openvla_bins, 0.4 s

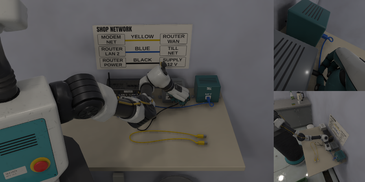R 206 58 1566, 4 67 74, 99 5 -10, 0, tips 15 38 106, 19 55 108, 6 45 62, -10 43 56, -22 42 50. Base. Camera 994, -2 -81 -59

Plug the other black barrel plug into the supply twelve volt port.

129 131 125 128 128 128 0 128 128 128 128 128 128 128 128 128 128 128 128 128 128 128 128 128 128
